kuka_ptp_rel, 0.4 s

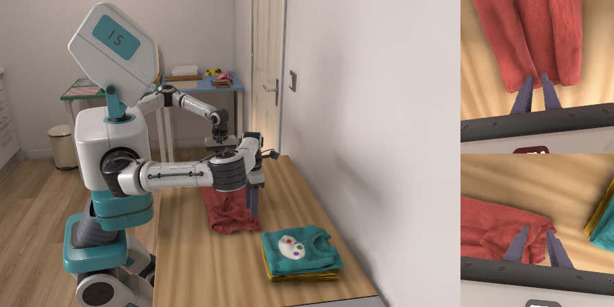R joints 105 39 -107 102 -80 81 65, 461 -174 66, 0 0 -100, -8 -100 0, 41. L joints 95 41 -101 101 -88 82 -41, 464 183 31, 0 0 -100, -98 18 0, 20. Torso joints 268. Base. Camera 49 -1171 795, 29 86 -43, 94 -33 -2

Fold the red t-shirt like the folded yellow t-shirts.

R: PTP_REL {A1 -0.84, A2 -0.61, A3 -0.36, A4 -2.12, A5 -0.32, A6 -0.46, A7 2.10}
L: PTP_REL {A1 0.06, A2 1.64, A3 0.04, A4 2.95, A5 -0.12, A6 0.02, A7 1.79}
